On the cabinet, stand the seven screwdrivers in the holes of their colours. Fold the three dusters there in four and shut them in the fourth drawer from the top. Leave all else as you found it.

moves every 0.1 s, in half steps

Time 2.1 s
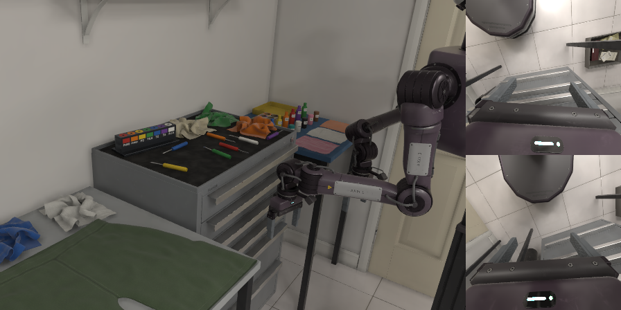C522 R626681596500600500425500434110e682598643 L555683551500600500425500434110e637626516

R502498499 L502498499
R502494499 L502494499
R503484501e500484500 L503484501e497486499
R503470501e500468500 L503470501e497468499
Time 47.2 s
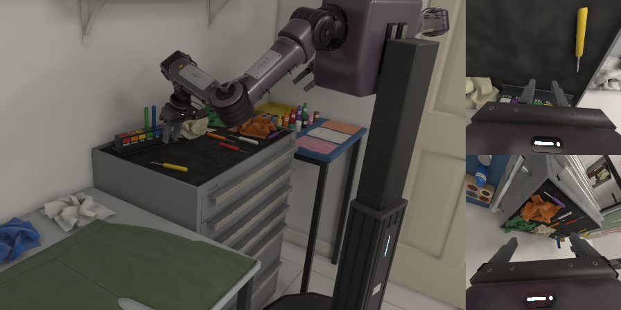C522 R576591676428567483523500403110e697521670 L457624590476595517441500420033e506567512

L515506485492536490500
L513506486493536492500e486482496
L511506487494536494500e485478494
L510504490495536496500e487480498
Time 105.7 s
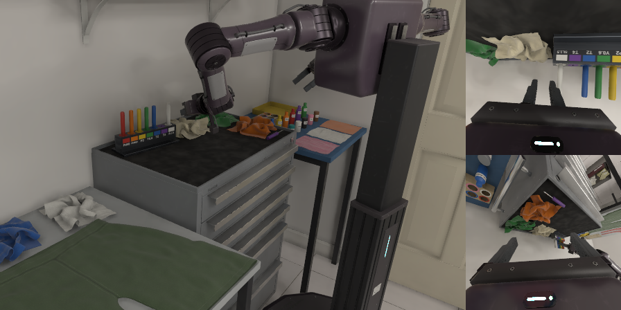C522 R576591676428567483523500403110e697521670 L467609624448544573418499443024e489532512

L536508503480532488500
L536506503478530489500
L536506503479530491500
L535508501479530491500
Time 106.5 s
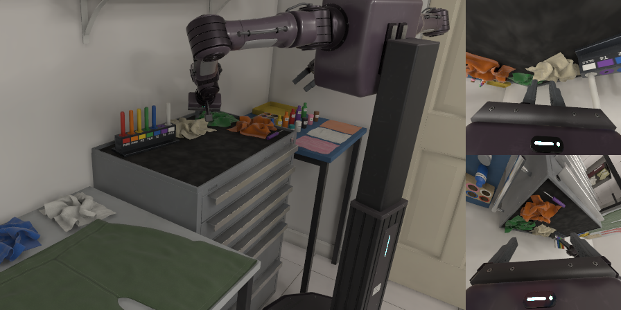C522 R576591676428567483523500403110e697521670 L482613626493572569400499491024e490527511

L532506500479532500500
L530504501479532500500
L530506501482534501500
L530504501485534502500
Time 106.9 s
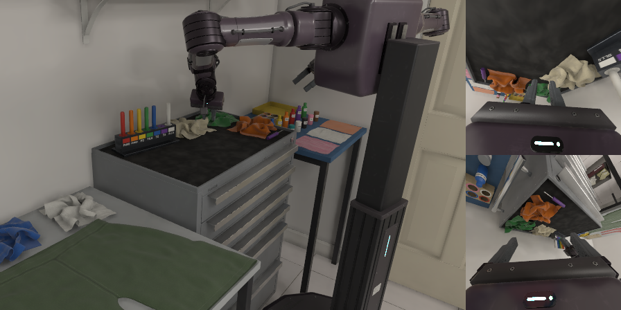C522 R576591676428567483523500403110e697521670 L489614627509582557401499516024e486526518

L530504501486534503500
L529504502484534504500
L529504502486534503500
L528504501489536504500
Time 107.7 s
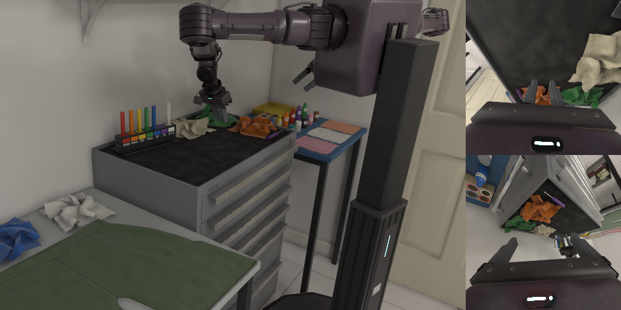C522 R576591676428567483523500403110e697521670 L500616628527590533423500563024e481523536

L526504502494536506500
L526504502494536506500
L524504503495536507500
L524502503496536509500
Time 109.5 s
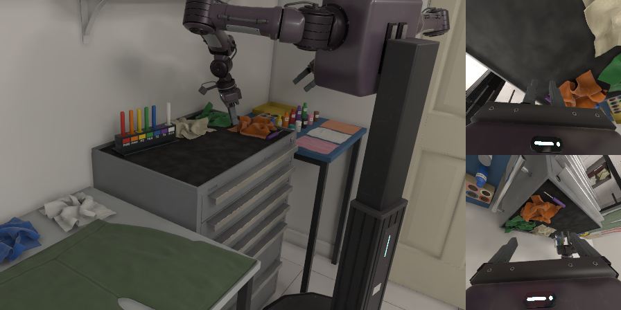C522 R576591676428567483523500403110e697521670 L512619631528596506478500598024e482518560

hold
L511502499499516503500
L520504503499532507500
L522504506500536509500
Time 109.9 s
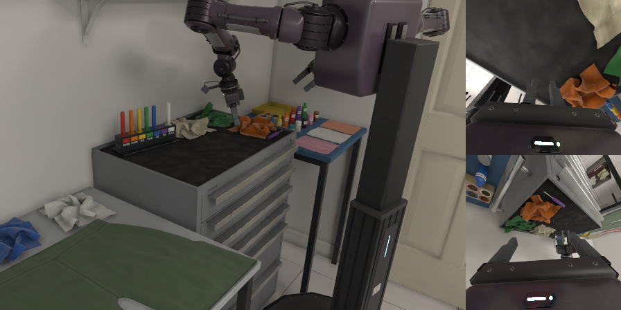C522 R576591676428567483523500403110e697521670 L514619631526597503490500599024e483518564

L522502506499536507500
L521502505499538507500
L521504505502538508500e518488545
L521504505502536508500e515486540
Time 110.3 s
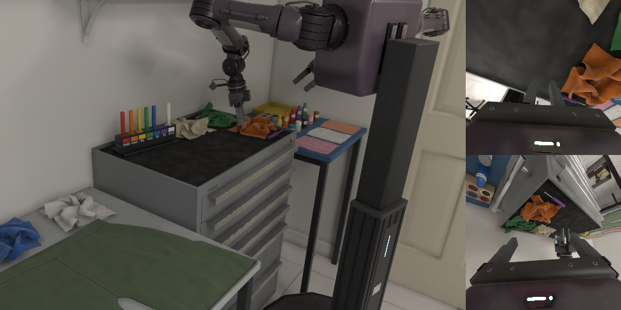C522 R576591676427567483523500403110e697521670 L519620633519598496522500597024e486515573

L521502505502536508500e516492537
L519502505502536508500e519492538
L519504505505536509500e519490535
L520504507505536509500
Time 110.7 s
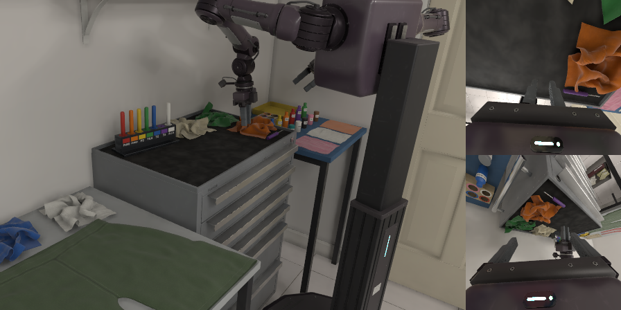C522 R576591677427567483523500403110e697521670 L524621635511599494549500587024e490513581

L520502507504536507500
L518504508506536506500
L521504509506536506500
L521502509506538506500
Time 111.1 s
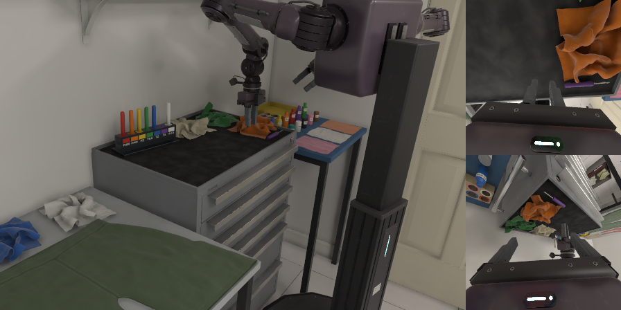C522 R576591676428567483523500403110e697521670 L528622638504600495571500570024e494512587

L519502510507538505500
L521504509507536505500
L521504509507536505500
L520502512508536502500
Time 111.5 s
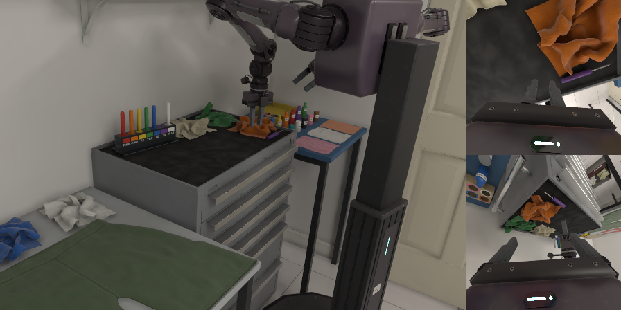C522 R576591676427567483523500403110e697521670 L533623641500600500589500546024e497510591

L520502512508536502500
L521504509508536502500e517490518
L522504511508536502500
L522504511508536502500
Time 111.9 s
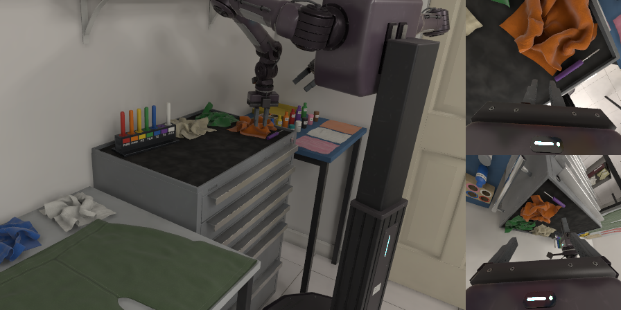C522 R576591676428567483523500403110e697521670 L538624644499600506598500520024e500508595

L523502512509536500500
L523502512509536500500
L522504511509536500500e503510505
L522504511509536500500e496520500
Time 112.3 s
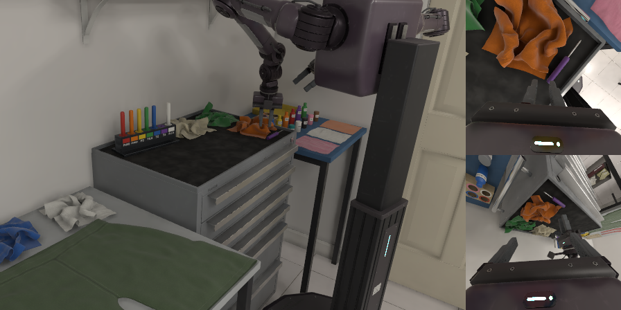C522 R576591676428567483523500403110e697521670 L542625647501599512600500495024e502509596

L523502512509536500500
L523502512508536498500
L525504512508536498500
L525504512510536497500
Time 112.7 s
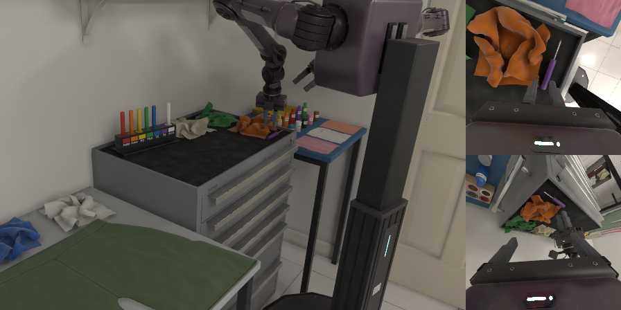C522 R576591676428567483523500403110e697521670 L549626651507598518593500464024e502510597

L524502510509536495500e497512499
L518502508505530497500e495524498
L515502506505522497500
L508500502504512498500
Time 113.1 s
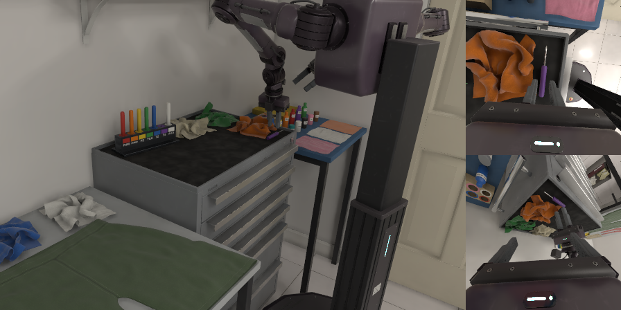C522 R576591676428567483523500403110e697520670 L552627653513597520584500445024e501513597

hold
L501498497
hold
L500500496
L500508496
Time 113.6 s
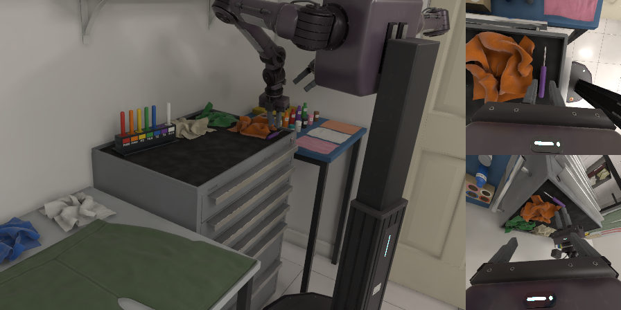C522 R576591676427567483523500403110e697520670 L553627653513597520583500445024e502513597

L498518496
L499526498
L501530497
L503530496e497534499
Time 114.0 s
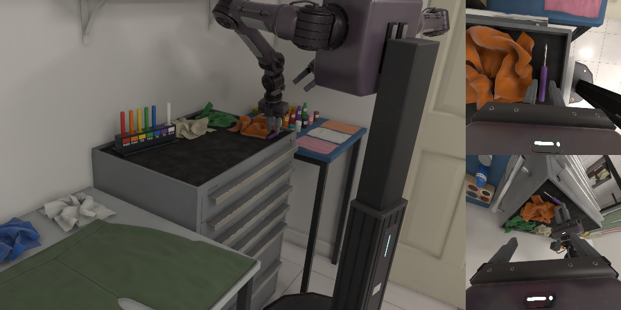C522 R576591676428567483523500403110e697520670 L553634653513597520584500445024e502517598

L501528497e492542493
L500520496
L498514496
hold
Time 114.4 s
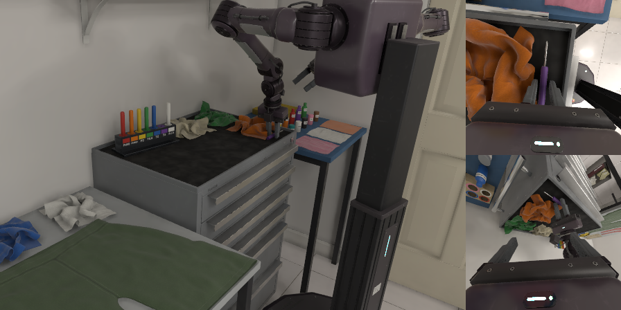C522 R576591676428567483523500403110e697521670 L552638653513597520584500445024e502523598

hold
hold
hold
L501500497502500499476
hold
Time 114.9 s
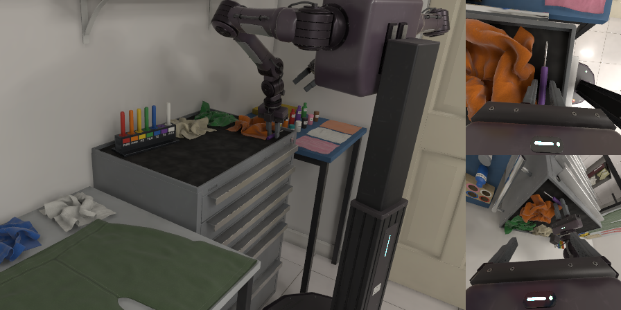C522 R576591676427567483523500403110e697521670 L552638653513597520584500445024e501523597

hold
hold
hold
hold
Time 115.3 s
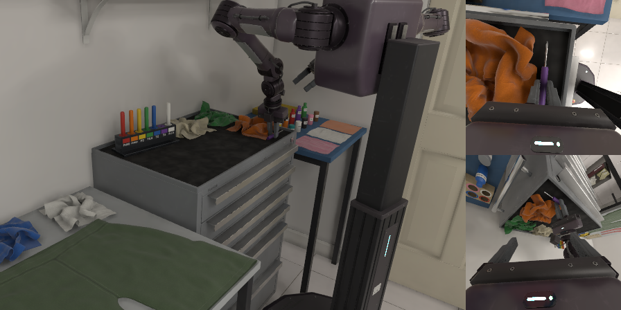C522 R576591676427567483523500403110e697521670 L552638653513597521584500445013e501523597

hold
hold
L500476496
L500448496
L495424496498496501500
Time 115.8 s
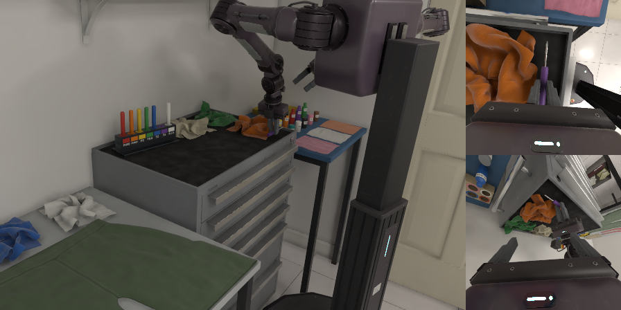C522 R576591677428567483523500403110e697521670 L552634653514597521584500445013e500520596

L493416492496490500500
L485438485494478501500
L475472480493468504500
L471490477491464505500
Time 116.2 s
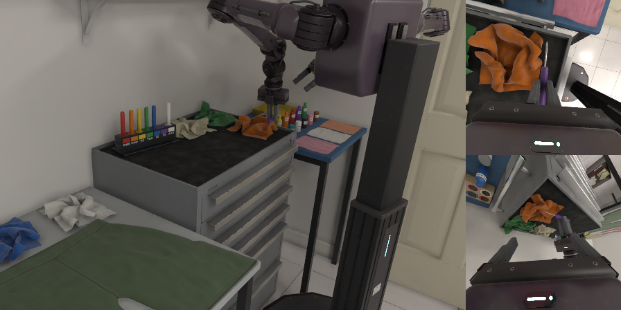C522 R576591676427567483523500403110e697521670 L549620650509598518591499459013e498512592

L471494480492464502500
L472496479492464502500
L473496476490464503500
L474494478492464502500
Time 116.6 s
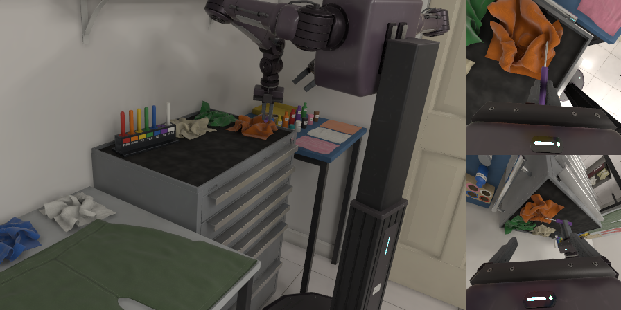C522 R576591676428567483523500403110e697521670 L543619646503599513599499486013e496513591

L474494478491464500500e497494495
L474496478491464500500e497496495
L472494479491464500500
L475494480490464499500
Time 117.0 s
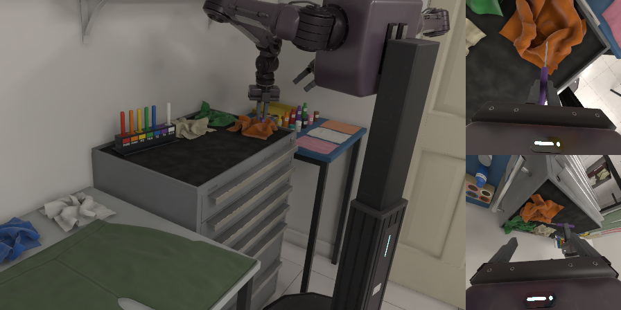C522 R576591676427567483523500403110e697521670 L537618642499600507599500515013e495512588

L475494480492464498500
L475496480492464498500
L477496479492464498500
L477494479494464497500
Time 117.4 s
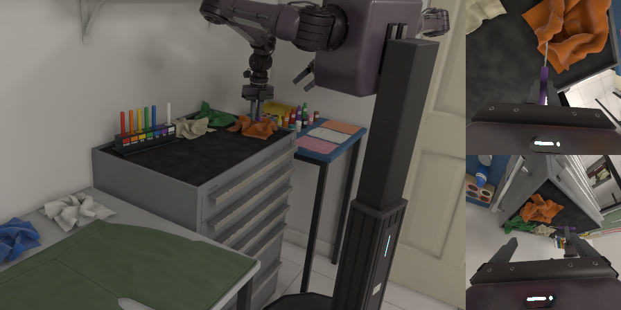C522 R576591676427567483523500403110e697521670 L532617639500600501592499539013e492513585

L476494481493464495500
L476494481493464495500
L478494480493464495500
L478494480493464495500
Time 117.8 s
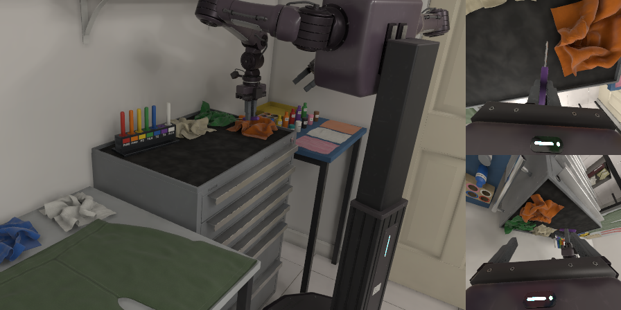C522 R576591676427567483523500403110e697521670 L527616635504600496578499563013e489515580

L477494483494464494500
L477494483494464494500
L477494483494464494500
L478494485496464493500e491504475
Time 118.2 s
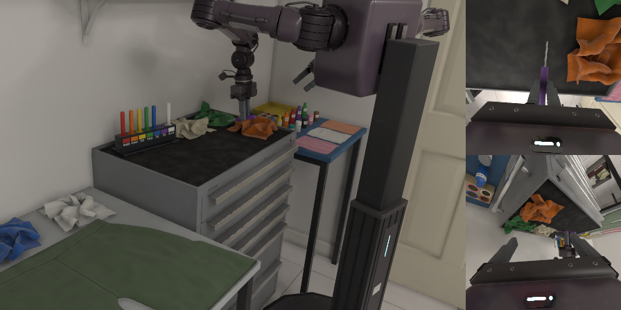C522 R576591676427567483523500403110e697521670 L521615632511599493557500582013e486516574

L478494485496464493500e490504474
L478494485498464492500e490504469
L478494485498464492500
L478494485497464490500
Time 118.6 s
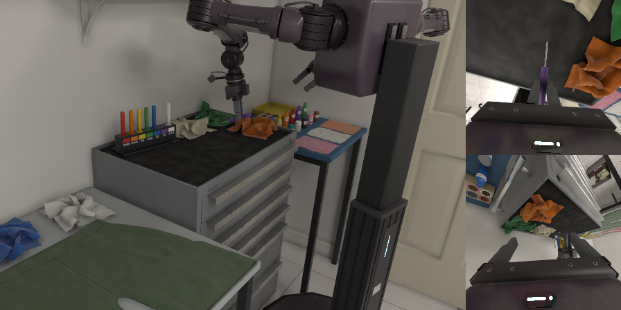C522 R576591676428567483523500403110e697521670 L516613629519598495528500596013e484517566

L477494488498464492500
L477494488500464491500
L478494489500464491500
L478494489500464491500
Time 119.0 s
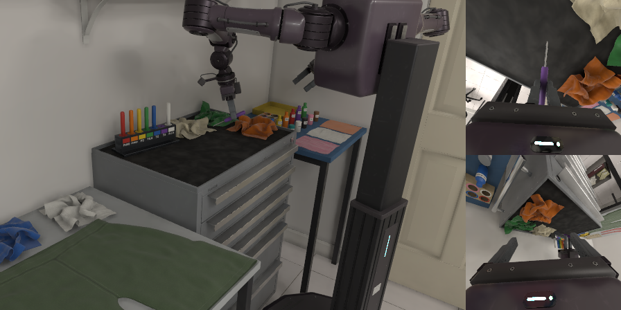C522 R576591676428567483523500403110e697521670 L511612626527596500500500600013e482519557

L481494490501468493500
L489496492503480496500
L497498495
L501498497500500500500
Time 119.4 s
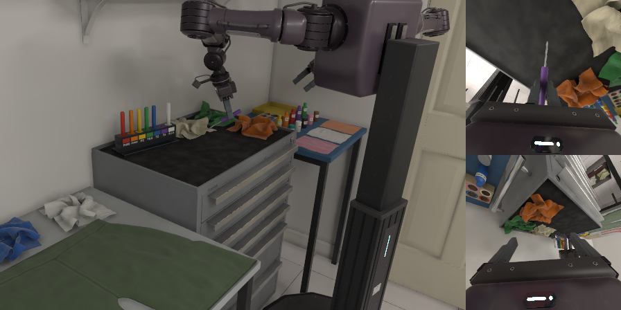C522 R576591676428567483523500403110e697521670 L508612625530595506484499599013e481521551

hold
L499498498500498500500
L490496494500484496500
L482494492502470492500
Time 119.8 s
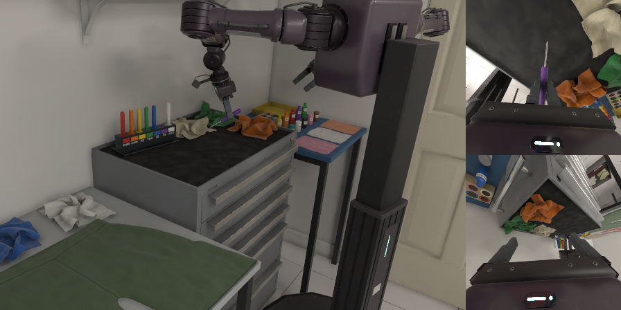C522 R576591677427567483523500403110e697521670 L507611625531595507479500598013e481521550

L476494490502464492500
L476494490503464494500
L477492492505464493500
L476494493505464493500e503502460
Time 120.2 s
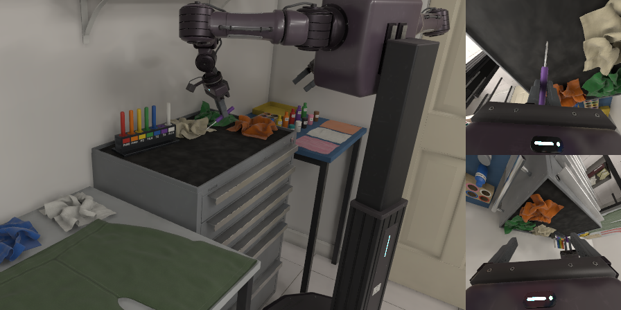C522 R576591676428567483523500403110e697521670 L501610624533593518452500588013e481523540

L477494495505464493500e502502462
L477492495505464493500e506502462
L476492493505464493500
L474492494508464493500
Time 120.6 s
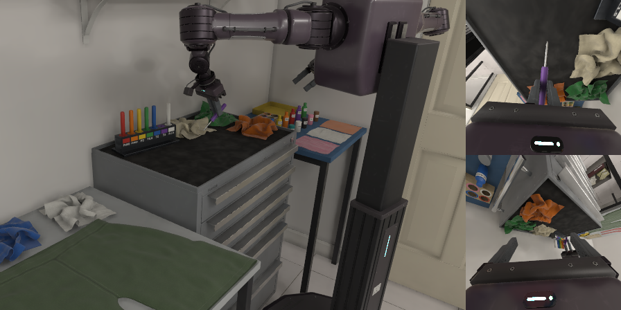C522 R576591676428567483523500403110e697520670 L496608623531590531430500571013e482523530

L476494493509464495500
L475492496507464496500
L475492496507464496500
L475492496509464495500
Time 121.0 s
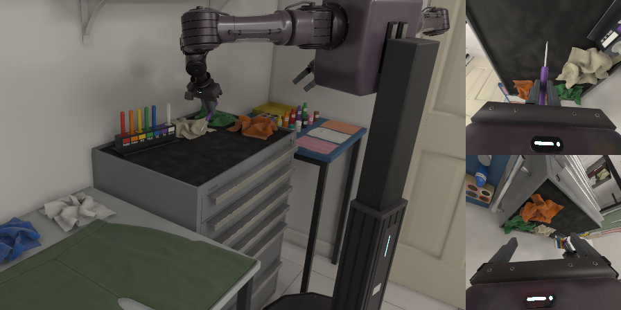C522 R576591676428567483523500403110e697520670 L490607622525587542414500552013e485524521

L473492497511464496500
L472492495511464496500
L470490496512466498500
L471490498514466497500
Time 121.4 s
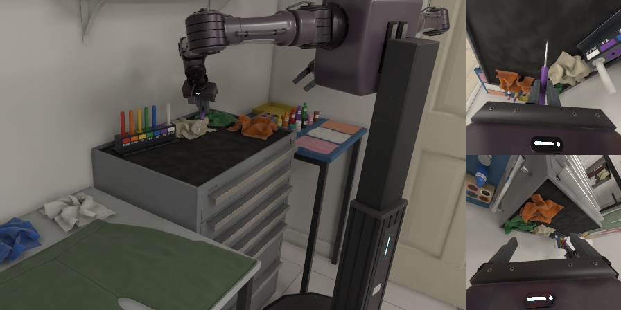C522 R576591676428567483523500403110e696520670 L483606622513582556403499523013e489525512

L471490498515466498500
L472492495515466498500
L470490496516466500500
L469490497517466502500
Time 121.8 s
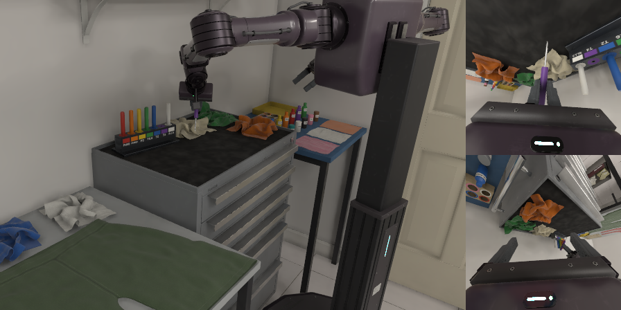C522 R576591676428567483523500403110e696520670 L477604621500575566400500499013e492524506

L468490495518468504500
L469490497518468504500
L468490495518468504500
L468488495519468505500
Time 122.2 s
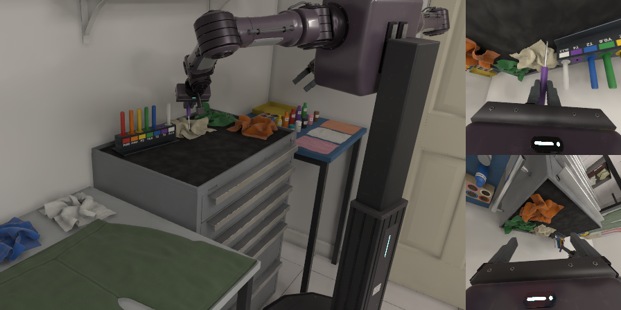C522 R576591676428567483523500403110e696520670 L468602621478564573404500471013e495524502

L463486495521468509500
L463486495521470509500
L463486495519470510500
L460486494518470513500
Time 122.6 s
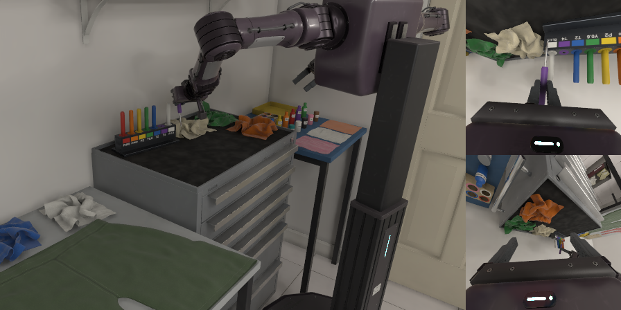C522 R576591676428567483523500403110e696520670 L461599620459552575412500452013e495525502

L460486494519472514500
L461486496520472516500
L461492499518474515500
L463500502517478514500
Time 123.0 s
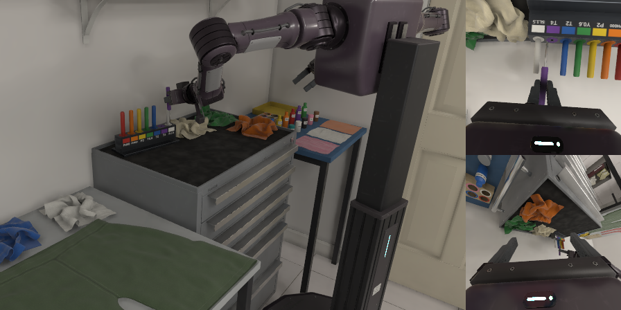C522 R576591676428567483523500403110e696520670 L450597619436535569427500432013e492529507

L469508510514486513500e477530549
L477514513510492510500
L487506509
hold
